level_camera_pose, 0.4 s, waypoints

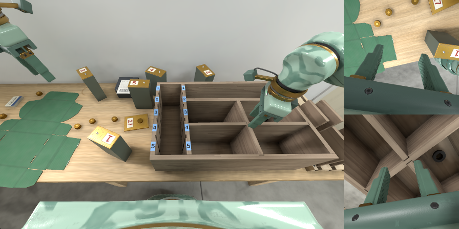R 271 341 225, -3 100 0, 44 1 90, 40. L -378 220 304, 1 100 0, 88 -1 -47, 58. Base. Head 0 54. Camera 548, 0 81 58, 100 0 0
R568585306497600500544501590040 L406555326501600500588499453058 B500500500 E500500

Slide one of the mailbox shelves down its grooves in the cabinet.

R601584315498600501581501558040
